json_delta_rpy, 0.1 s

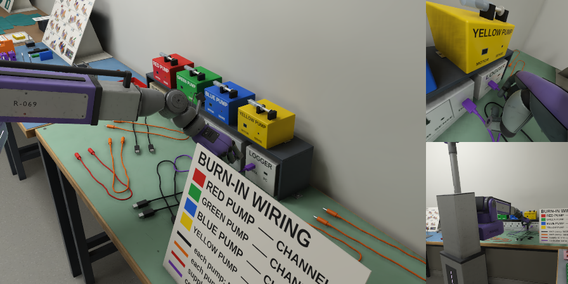R 714 118 875, 30 25 -92, 67 -74 1, 7, tips 18 29 104, 18 66 105, 6 36 86, -9 31 78, -18 32 70. Base. Camera 483 -861 1530, 16 84 -51, 98 -20 -1

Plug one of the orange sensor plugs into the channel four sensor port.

{"arm": {"position": {"x": 1.0, "y": -6.5, "z": -1.3}, "rotation": {"roll": -1.9, "pitch": 0.2, "yaw": 3.6}, "grip": 0.07}}
